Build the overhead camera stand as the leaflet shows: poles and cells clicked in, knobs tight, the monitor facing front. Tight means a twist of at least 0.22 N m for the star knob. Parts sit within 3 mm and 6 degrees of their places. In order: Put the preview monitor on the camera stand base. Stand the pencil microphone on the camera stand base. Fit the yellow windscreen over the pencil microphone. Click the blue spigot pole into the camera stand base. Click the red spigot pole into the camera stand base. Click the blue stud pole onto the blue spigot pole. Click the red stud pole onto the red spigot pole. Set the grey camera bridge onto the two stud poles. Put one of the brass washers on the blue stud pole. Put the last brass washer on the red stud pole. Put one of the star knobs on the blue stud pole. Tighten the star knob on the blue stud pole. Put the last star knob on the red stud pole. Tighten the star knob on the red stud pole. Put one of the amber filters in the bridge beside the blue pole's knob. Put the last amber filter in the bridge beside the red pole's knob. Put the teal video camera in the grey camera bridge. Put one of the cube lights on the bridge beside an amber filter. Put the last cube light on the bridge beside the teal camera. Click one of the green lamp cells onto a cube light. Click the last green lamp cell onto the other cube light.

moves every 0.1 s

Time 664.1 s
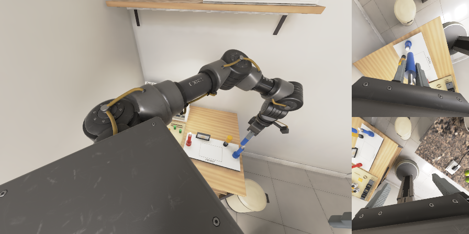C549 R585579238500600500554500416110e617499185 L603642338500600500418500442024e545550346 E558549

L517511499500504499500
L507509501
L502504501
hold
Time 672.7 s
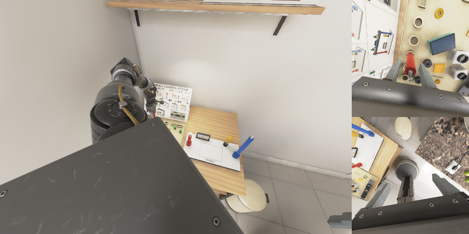C549 R585579237500600500554500416110e618500185 L452687420500600500475500403047e442569378 E558549

L500511500
hold
hold
L500499500500500500460
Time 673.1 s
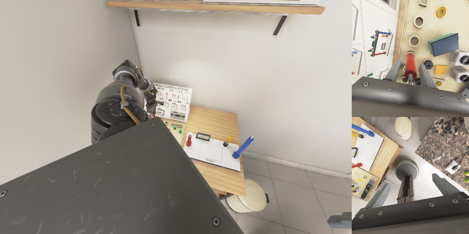C549 R585579237500600500554500416110e617500185 L452689419500600500475500403047e443571378 E558549

L500499500500500500460
L500500500500500500460
hold
L500500500500500500469
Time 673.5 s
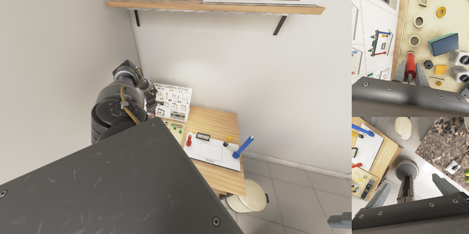C549 R585579237500600500554500416110e617500185 L452689419500600500475500403024e444571378 E558549

hold
L500499500
L500492500
L500484500
L500481500
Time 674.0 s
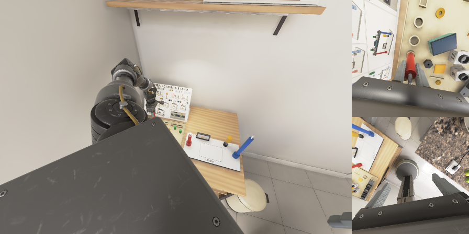C549 R585579237500600500554500416110e617500184 L452686419500600500475500403024e442569377 E558549

L500485499
L500491499
hold
hold
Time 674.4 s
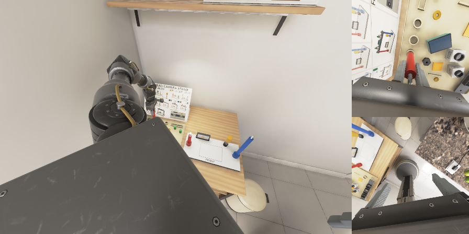C549 R585579238500600500554500416110e618500185 L452682419500600500475500403024e439566377 E558549

hold
L502484497500499500500
L507470492
L517467482500498500500
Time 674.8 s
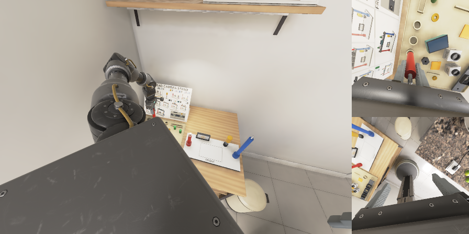C549 R585579237500600500554500416110e617500184 L453676418500600500476500403024e435563376 E558549

L527473472500496500500
L533480465499495500500
L536485463499495500500
L538487462499495500500
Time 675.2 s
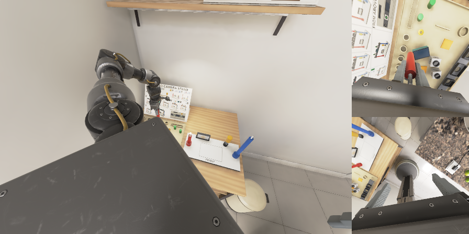C549 R585579238500600500554500416110e618500185 L466667406500600500482500402024e430559374 E558549

L538488462500495500500
L537488461500495500500
L536488461499495500500
L537487462499495500500
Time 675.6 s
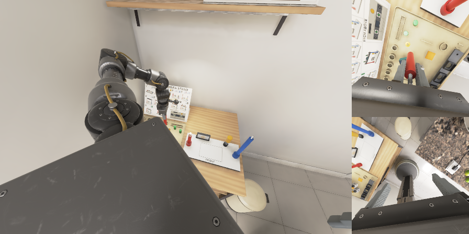C549 R585579237500600500554500416110e618500185 L481662390500600501489501401024e433559376 E558549

L538487463499495500500
L540485464500495500500
L541484466500495500500e535498511
L542481469500495500500e541495511
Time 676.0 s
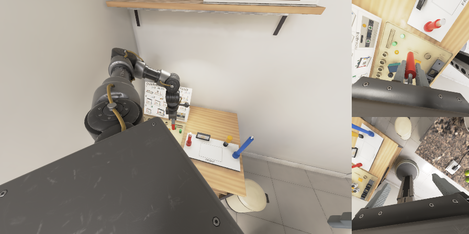C549 R585579237500600500554500416110e617500185 L497656375500600501496501400024e444559379 E558549

L542478472499495500500e543491510
L542476476499495500500e543492507
L542475480500495500500e545489506
L537479483500496500500e542484502
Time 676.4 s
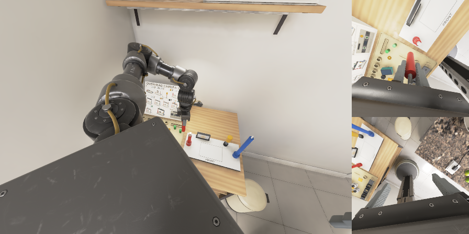C549 R585578238500600500554500416110e617499184 L515646365500600500504500400024e462554383 E558549

L530484486500497500500e537484500
L520495491500498500500
L512504494499498500500
L505506497
